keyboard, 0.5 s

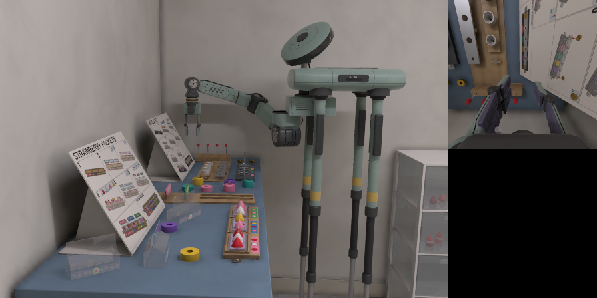R -162 277 2191, 0 100 0, -100 0 6, 44. Base. Camera 447, 0 16 99, 100 -1 0

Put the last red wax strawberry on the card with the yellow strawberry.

> a10 w50 k4
